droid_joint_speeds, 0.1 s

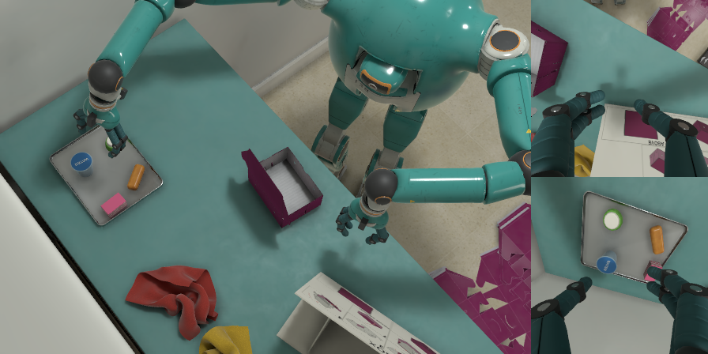R joints 84 84 -59 65 85 -81 -82, 585 -565 160, 22 -14 -96, 12 99 -12, 77, tips 0 -48 146, 12 46 147, -12 47 147. L joints 110 52 -83 96 94 -81 -27, 527 95 134, 9 -1 -100, 7 100 0, 40, tips 0 29 145, 12 -28 147, -12 -28 146. Torso joints 436. Base. Camera 1135 68 1624, -39 -14 -91, -42 91 4

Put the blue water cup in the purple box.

[-0.02, -0.48, -0.03, -1.07, -0.09, 0.30, -0.80, 0.39, 0.000, 0.000, 0.000, 0.000, 0.000, 0.000, 0.000, 0.000, 0.000, 0.00, 0.00, 0.00, -0.01, 0.00, 0.00, -0.01, 0.69, 0.000, 0.000, 0.000, 0.000, 0.000, 0.000, 0.000, 0.000, 0.000, 0.000, 0.000, 0.000, 0.00]
